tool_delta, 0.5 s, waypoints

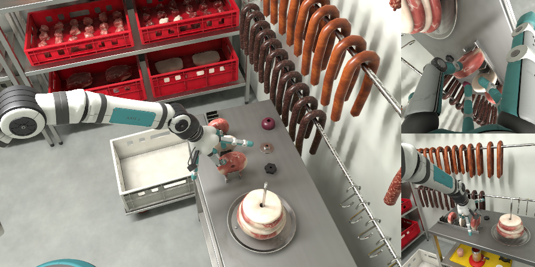R 3 1026 765, 49 87 11, -23 0 97, 45, tips 0 -31 147, 111 -36 131, 18 25 147, -18 25 147, -112 -37 129. Base. Camera 1163, -5 77 64, 100 6 0

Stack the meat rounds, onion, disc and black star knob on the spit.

R500500532500500500501t500500500i502499498m500500500r500500500l501500501 B500500500
